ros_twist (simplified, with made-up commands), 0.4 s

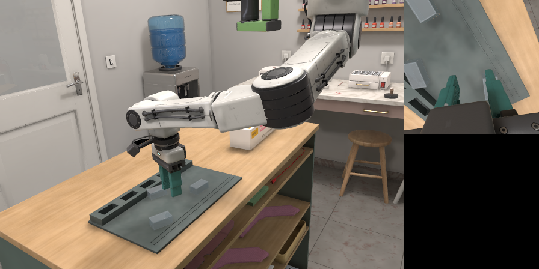R 537 406 84, 0 -1 -100, -99 10 0, 40. Base. Camera -157 830 531, 74 -58 -35, -63 -77 -6

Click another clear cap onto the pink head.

twist: {linear: {x: -0.050, y: 0.126, z: -0.054}, angular: {x: 0.01, y: 0.00, z: -0.07}}
gripper: {position: 0.041}
cmd_vel: {linear: {x: 0.000, y: 0.000}, angular: {z: 0.000}}
